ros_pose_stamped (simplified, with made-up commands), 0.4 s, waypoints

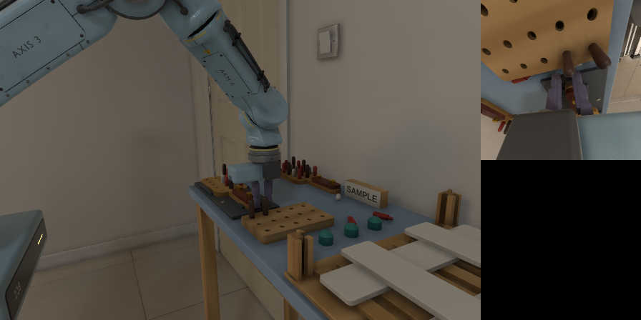R 634 3 38, 0 0 -100, -100 5 0, 15. Base. Camera 341 -554 278, 38 90 -23, 92 -40 -4
pose: {position: {x: 0.6339, y: 0.0034, z: 0.0376}, orientation: {x: 0.691, y: -0.723, z: 0.002, w: 0.001}}
gripper: {position: 0.0154}
base: {forward: 0.0000, left: 0.0000, turn_left: 0.000}

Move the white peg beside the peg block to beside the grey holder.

pose: {position: {x: 0.6337, y: 0.0034, z: 0.0381}, orientation: {x: 0.691, y: -0.723, z: 0.003, w: 0.002}}
gripper: {position: 0.0374}
base: {forward: 0.0000, left: -0.0001, turn_left: 0.000}
